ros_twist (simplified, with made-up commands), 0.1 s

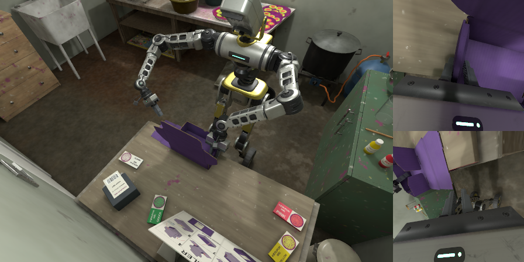R 457 -315 45, 12 67 -73, 2 -74 -67, 14. L 531 116 49, 38 0 -93, 3 -100 1, 24. Base. Camera 983 377 969, -47 -37 -80, -57 82 -5

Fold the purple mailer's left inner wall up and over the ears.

right_twist: {linear: {x: 0.000, y: 0.000, z: 0.000}, angular: {x: 0.00, y: 0.00, z: 0.00}}
right_gripper: {position: 0.014}
left_twist: {linear: {x: 0.001, y: 0.018, z: 0.001}, angular: {x: 0.04, y: -0.01, z: -0.01}}
left_gripper: {position: 0.020}
cmd_vel: {linear: {x: 0.000, y: 0.000}, angular: {z: 0.00}}
